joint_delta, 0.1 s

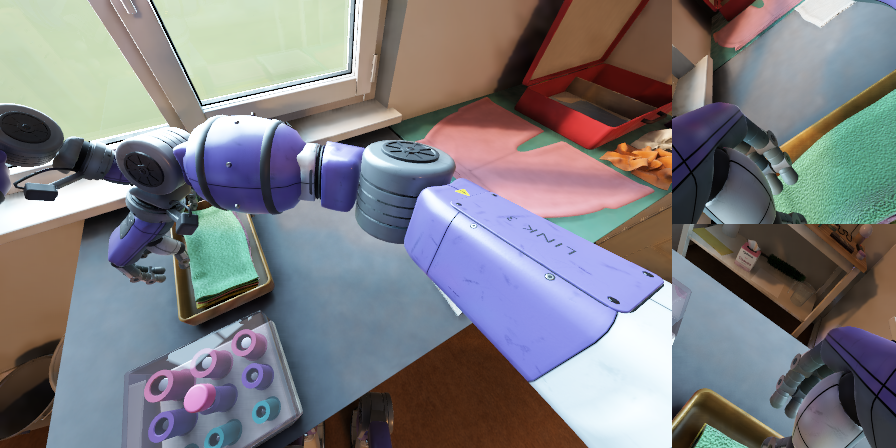R joints 106 -17 -86 69 93 -61 -37, 348 301 115, 1 0 -100, -46 89 0, 25, tips 15 27 124, 24 67 125, 6 67 125, -10 40 66. L joints 102 76 -80 92 116 -57 -59, 495 340 112, 0 0 -100, -46 89 0, 24, tips 15 -27 124, 24 -66 125, 6 -66 125, -10 -40 66. Torso joints 346. Base. Head 0 55. Camera 180 2 494, 57 0 -82, 0 -100 0

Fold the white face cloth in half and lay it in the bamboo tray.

R500498500498500500500499t500500500i500501500m500501500r500500500 L499500500499501500498501t500500500i500500500m500500500r500500500 B510482511 E499500
